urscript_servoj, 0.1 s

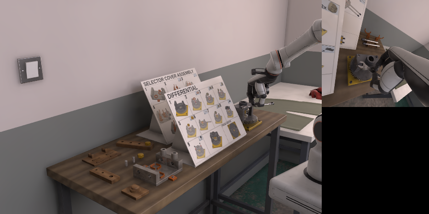R joints 23 -7 126 -6 26 -7, 542 -182 965, 3 0 -100, 92 -40 3, 0, tips 23 50 155, 27 78 157, 9 63 91, -14 60 82, -31 59 74. Torso joints 441. Base. Camera -462 1141 1457, 77 -57 -29, -60 -80 -2
servoj([0.4062, -0.1226, 2.2006, -0.0985, 0.4490, -0.1206])
rq_move(255)
set_thumb([0.023, 0.050, 0.155])
set_index([0.027, 0.078, 0.157])
set_middle([0.009, 0.063, 0.091])
set_ring([-0.014, 0.060, 0.082])
set_little([-0.031, 0.059, 0.074])
set_torso([0.441])
set_base([0.000, 0.000, 0.0000])

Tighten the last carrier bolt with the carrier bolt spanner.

servoj([0.3654, -0.1476, 2.2262, -0.3367, 0.4640, 0.2055])
set_thumb([0.025, 0.055, 0.153])
set_index([0.027, 0.075, 0.155])
set_ring([-0.015, 0.060, 0.081])
set_base([0.000, 0.000, -0.0001])
